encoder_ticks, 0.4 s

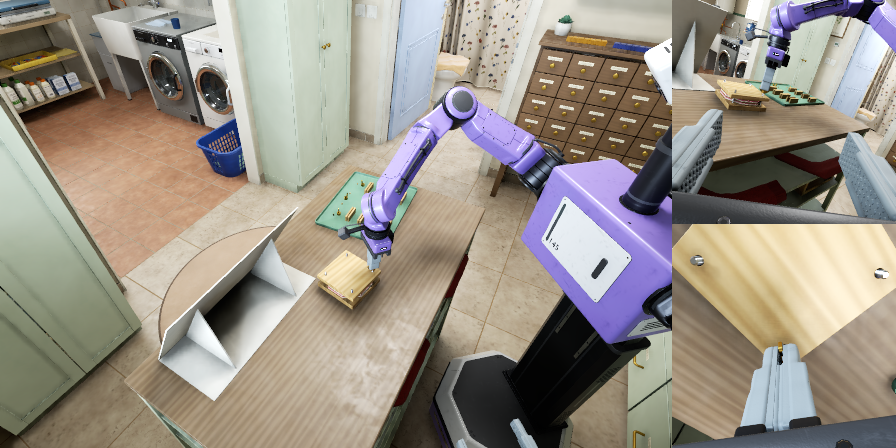R joints 127 32 37 95 -38 -71 -128, 534 -211 87, 0 0 -100, 14 -99 0, 2. L joints 117 72 29 91 50 -95 90, 467 285 162, 8 -100 6, -99 -7 13, 94. Torso joints 777. Base. Camera 771 449 868, -14 -73 -67, -98 20 -1
3491,2411,2471,3134,1613,1240,592,2,3385,2868,2374,3081,2618,969,3068,94,777,0,0,2048

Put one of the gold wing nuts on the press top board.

3491,2399,2454,3138,1607,1267,704,0,3385,2867,2374,3081,2618,969,3069,94,776,0,0,2048
